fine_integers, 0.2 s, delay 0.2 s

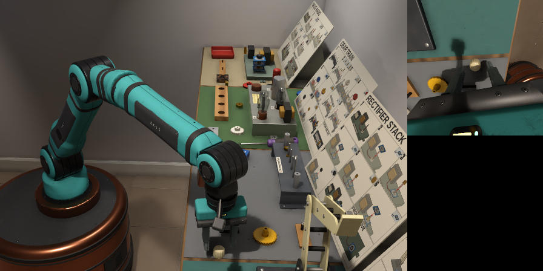R 376 -866 878, 0 0 -100, -98 22 0, 50. Camera 68 -1564 1626, 30 80 -51, 94 -35 1
37565,-86617,87760,19633,-24483,29,5030

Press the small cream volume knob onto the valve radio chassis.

37610,-86520,85561,19635,-24484,26,1386
